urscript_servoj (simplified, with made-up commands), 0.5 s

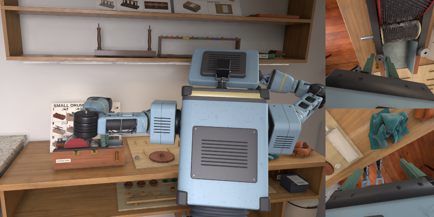R joints 138 49 -85 120 -64 102 -106, 381 -204 281, 0 0 -100, 0 -100 0, 110. L joints 108 125 -82 126 95 -91 -93, 199 566 131, 1 0 -100, 100 -7 1, 30. Torso joints 436. Base. Camera -1116 146 654, 97 9 -24, 10 -99 2
right: servoj([2.4042, 0.8552, -1.4815, 2.0872, -1.1172, 1.7787, -1.8485])
right: rq_move(0)
left: servoj([1.8905, 2.1765, -1.4297, 2.1928, 1.6513, -1.5922, -1.6214])
left: rq_move(184)
set_torso([0.436])
set_base([0.000, 0.000, 0.0000])

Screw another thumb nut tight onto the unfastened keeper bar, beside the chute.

left: servoj([1.8385, 2.1752, -1.4044, 2.1886, 1.6668, -1.5681, -0.5424])
